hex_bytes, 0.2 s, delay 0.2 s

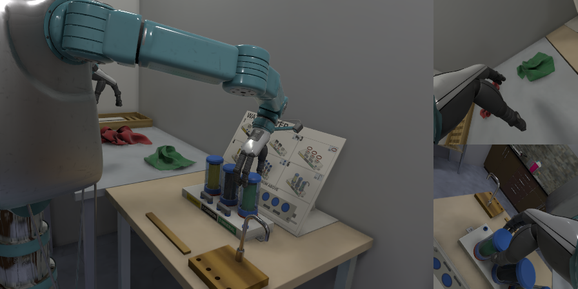R 120 340 863, 0 100 0, -62 0 -78, 62, tips 15 8 125, 21 85 126, 4 85 126. L -395 234 1243, 0 100 0, -55 0 -84, 96, tips 15 12 123, 21 -106 124, 4 -106 125. Base. Camera 480, 2 28 96, 100 -7 0

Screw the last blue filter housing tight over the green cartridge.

7FB8067FD8007F67E75B6800800800800800800800800800800800800800800800000800800800800800800800800800800800800
